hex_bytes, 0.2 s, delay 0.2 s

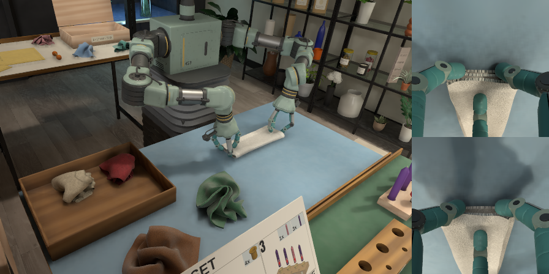R 126 691 991, 19 97 14, -14 -12 98, 40, tips 0 -28 147, 24 14 147, -24 14 147. L 340 691 1158, -19 97 -15, 91 12 -39, 40, tips 0 28 147, 24 -14 147, -24 -14 146. Base. Camera 712, 3 54 84, 100 -6 0

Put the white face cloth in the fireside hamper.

7FE800818800800800B908008008008008008008008008008047FF816800800800B7C800800800800800800800800800800800800
